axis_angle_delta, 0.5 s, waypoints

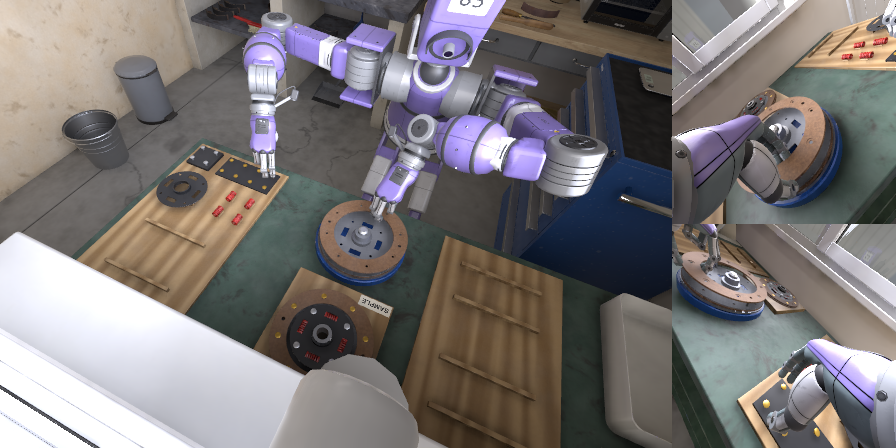R 382 -339 68, 0 0 -100, 92 39 0, 52, tips 15 13 125, 24 80 126, 6 80 125, -10 40 66. L 396 0 67, 4 2 -100, -97 24 -3, 29, tips 16 -24 124, 23 -68 126, 6 -68 126, -10 -43 56. Base. Camera 960 51 730, -57 -17 -80, -39 92 7

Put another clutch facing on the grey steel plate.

right position: 0.0 0.0 0.0; gripper: 5.2; thumb: 0.0 0.0 0.0; index: 0.0 0.0 0.0; middle: 0.0 0.0 0.0; ring: 0.0 0.0 0.0
left position: 0.0 0.0 -0.5; rotation: -0.20 -0.40 -0.89 1.1; gripper: 1.5; thumb: 0.1 -2.0 -0.5; index: -0.1 1.0 -0.3; middle: 0.0 1.1 -0.5; ring: 0.0 0.0 0.0
base: 0.0 0.0 0.0
